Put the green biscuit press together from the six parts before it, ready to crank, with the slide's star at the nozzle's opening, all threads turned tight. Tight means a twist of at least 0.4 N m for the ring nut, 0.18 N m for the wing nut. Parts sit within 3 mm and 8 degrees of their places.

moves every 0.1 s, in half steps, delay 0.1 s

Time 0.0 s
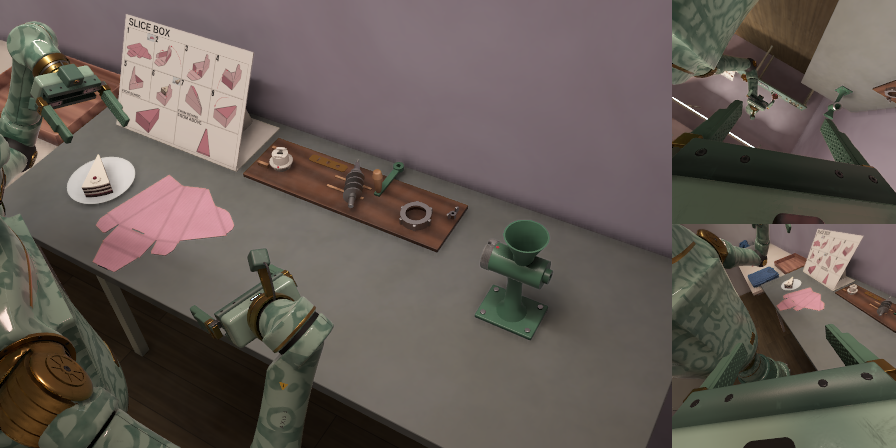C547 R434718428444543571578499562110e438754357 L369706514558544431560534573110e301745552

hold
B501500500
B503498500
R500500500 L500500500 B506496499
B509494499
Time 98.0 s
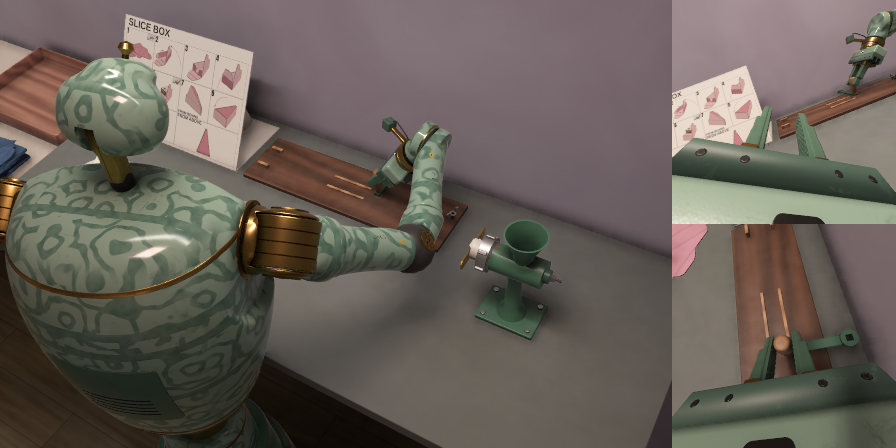C547 R490798571444574536555501584023e505760479 L393778553568486572566553447034e288756511

R468454493502500513500
R439448487500500524500
R414448480501498529500
R400454478501498526500
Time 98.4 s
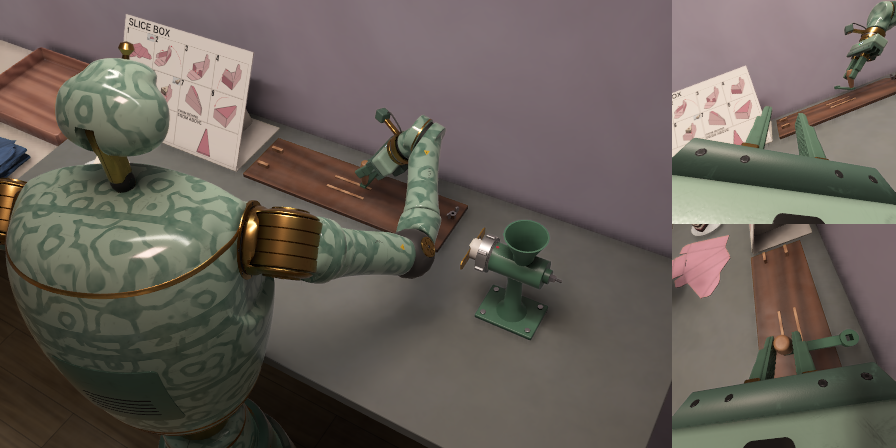C547 R479787568434565537554508584023e504763477 L393778553568486571567553447034e288756511

R395460477500498524500e462540485
R396462479499498523500
R396464479500498520500
R398464478501498519500
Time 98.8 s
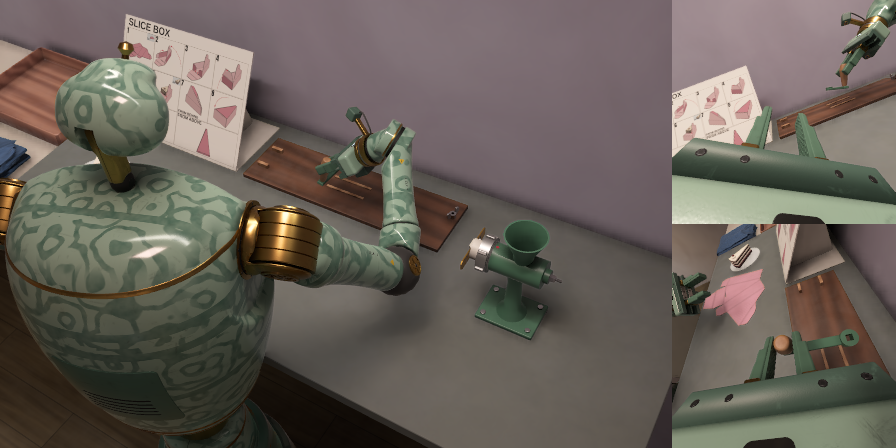C547 R456780563424554536551517584023e496771474 L393778553568486571567553447034e288756511

R398464478500498517500e448534493
R398464478500498517500
R396464479498498518500
R396464479498498518500
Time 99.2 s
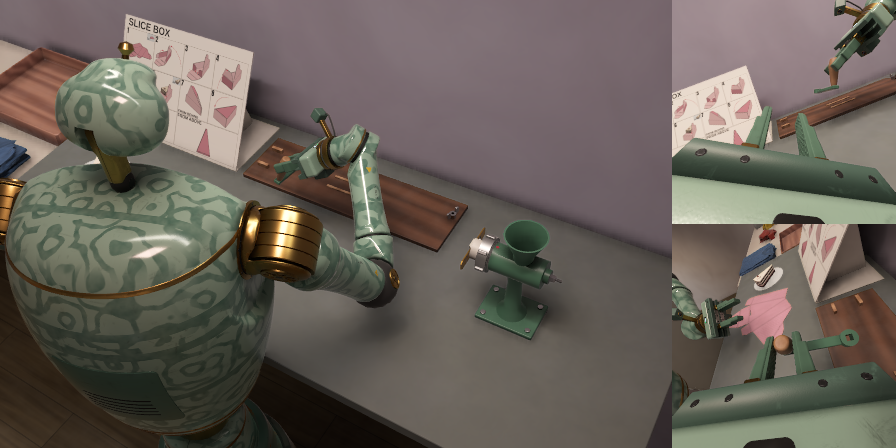C547 R434772559417544534548524584023e484778473 L393778553568486572567553447034e288756511

R399462479501498519500e434524498
R400462478500498520500e429524497
R404462480500498520500e429518497
R414464483498498521500
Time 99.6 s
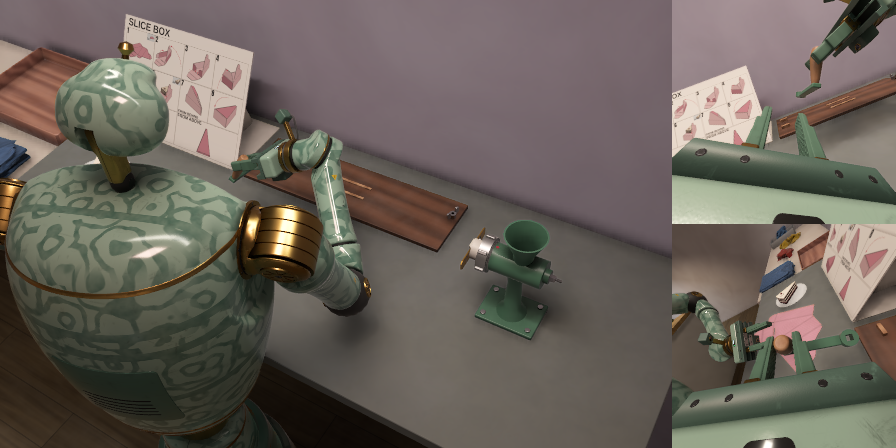C547 R412765554411532533543531585023e470782473 L393778553568486572567553447034e288756511

R439472487498500518500
R464482491499500513500
R488490497
hold
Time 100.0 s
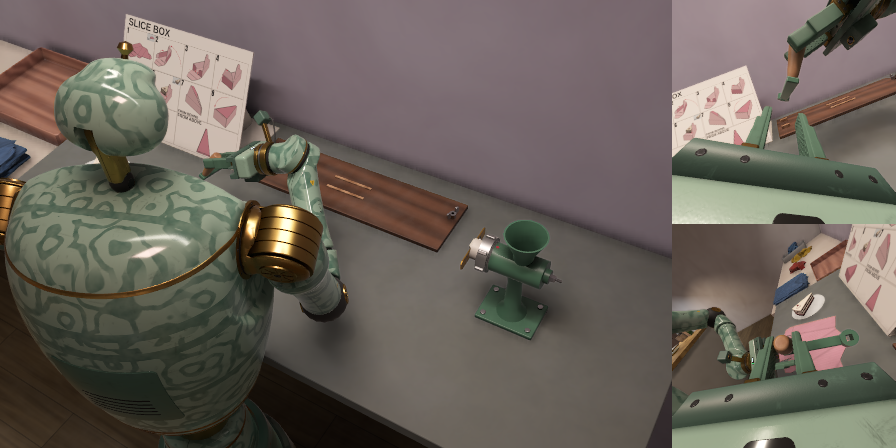C547 R403761553408524533539536585023e462784472 L393778552568486572567553447034e288756511

R502498499501500502500
hold
L502498499
L512488503500500497500
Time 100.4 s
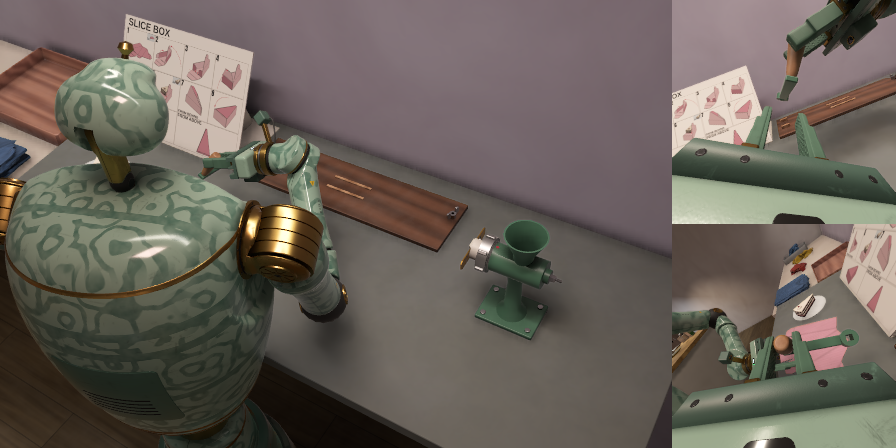C547 R403761553408523533539536585023e462784472 L393778552568486572567553447034e288756511

L526476509499500496500
L539468516499500496500
L542470524
L535478522
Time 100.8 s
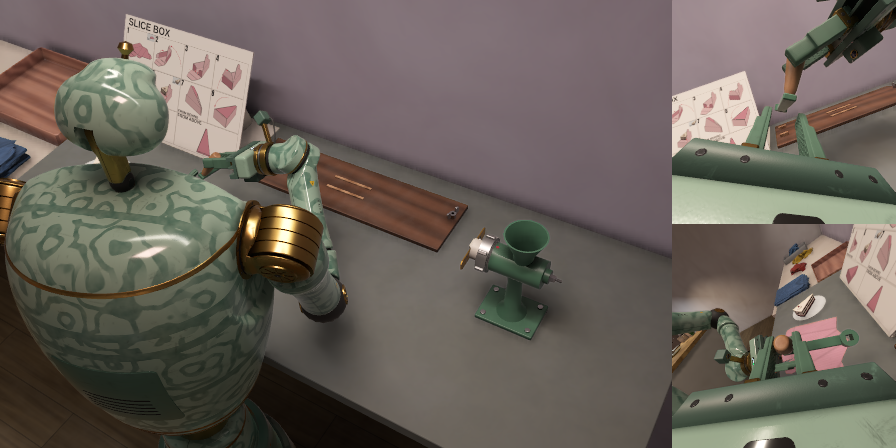C547 R403761553408523533539536585023e462784472 L400773556568484572568551447034e293758514

L523486515
R499498498 L510494507
hold
hold
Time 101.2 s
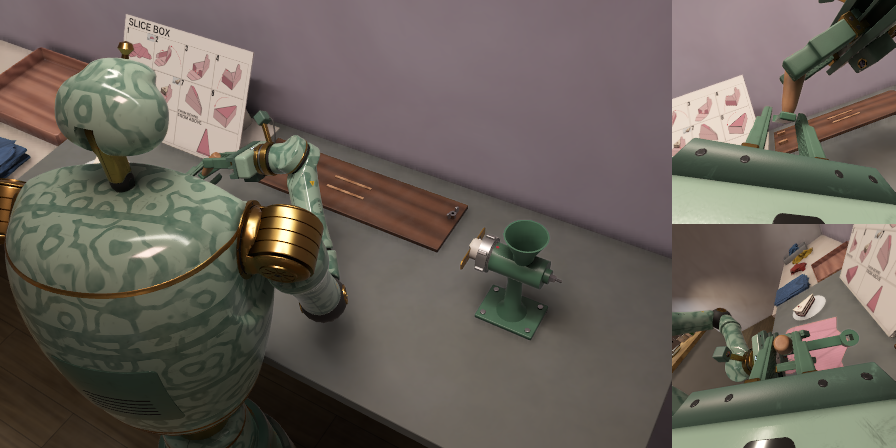C547 R403761553408523533539536585023e462784472 L403771558568484572568551447034e296759516

L499498498500500500466
hold
hold
hold
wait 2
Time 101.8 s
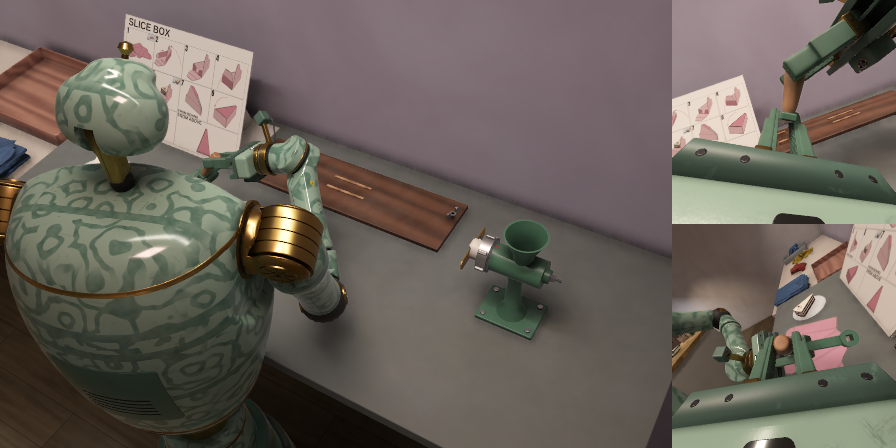C547 R403761553408523533539536585023e462784472 L403771558568484572568551447016e295759516

hold
hold
R500500500500500500518
hold
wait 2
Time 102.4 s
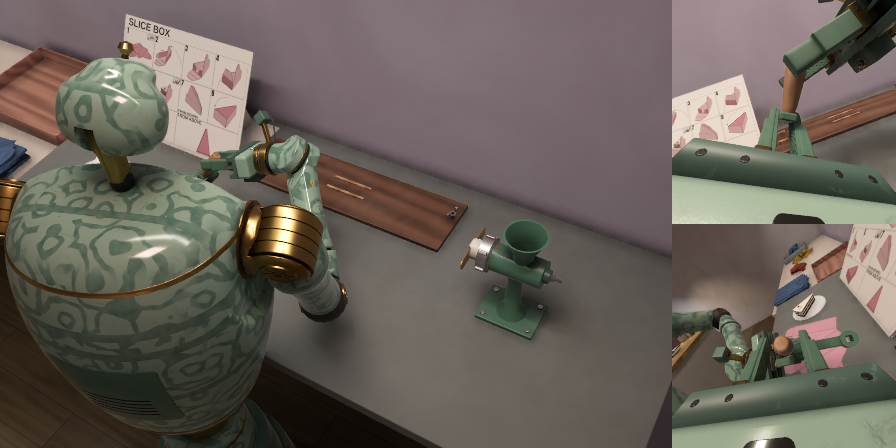C547 R403761553408523533539536585041e462784472 L403771558568484572568551447016e295759516

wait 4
R499500498
hold
hold
hold
R513496493
R526494489
R538490485
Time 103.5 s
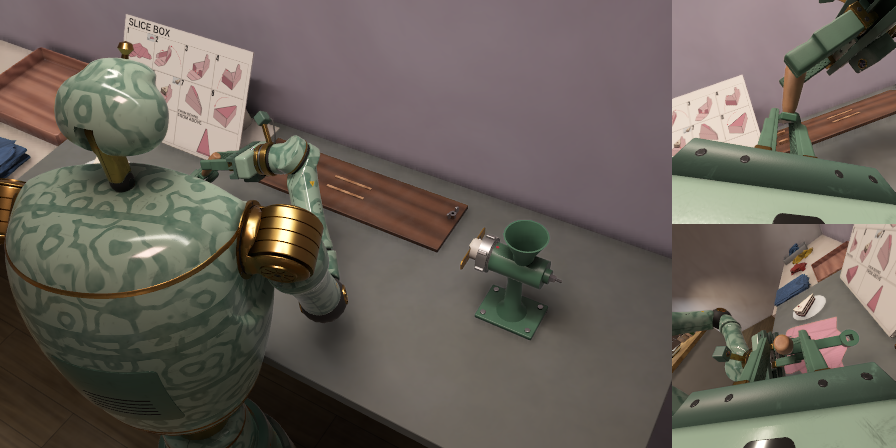C547 R405760552408523533539536585041e464784471 L403771558568484572568551447016e295759516

R543490484499498498500
R542494487501492492500e540492508
R540500491503486483493e548482522
R540506494501482474500
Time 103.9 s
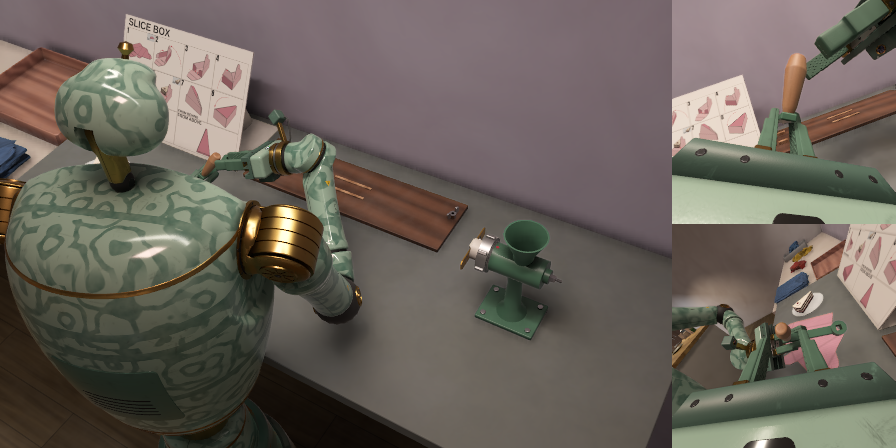C547 R414759549408527529538534586041e473782472 L403771558568484572568551447016e295759516

R540508494502478472500
R544510496502476472500
R551512495502476472500
R559514497503476470500
